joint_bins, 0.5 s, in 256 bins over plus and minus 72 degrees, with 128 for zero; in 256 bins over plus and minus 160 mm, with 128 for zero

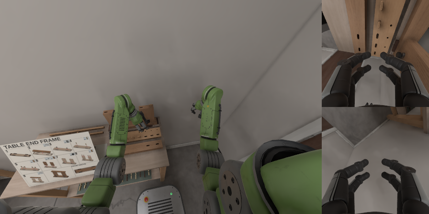R joints 19 -12 65 72 131 132 56, 531 -359 1067, 32 -12 -94, 55 83 8, 29, tips 18 -23 147, 18 22 146, -18 23 146, -18 -23 147. L joints -11 0 53 61 141 148 -35, 509 29 1018, -6 -33 -94, 99 10 -10, 21, tips 18 18 147, 18 -18 147, -18 -18 147, -18 18 146. Torso joints 814. Base. Camera 111 -15 1658, 65 -11 -75, -17 -98 0

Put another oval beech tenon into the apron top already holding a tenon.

128 128 128 128 128 128 128 60 128 128 128 128 128 128 128 128 128 128 128 128 129 122 113 137 135 100 129 43 128 128 128 128 128 128 128 128 128 128 128 128 128 128 128 128
